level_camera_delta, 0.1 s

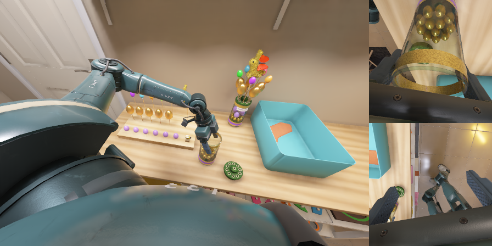R 530 120 -5, 0 100 -1, 15 -1 -99, 110. L 124 459 319, 37 91 -19, 46 -1 89, 86. Base. Head 37 46. Camera 604, 0 72 70, 100 0 0

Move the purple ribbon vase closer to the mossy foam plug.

R500500500 L499502500500500500492 B500500500
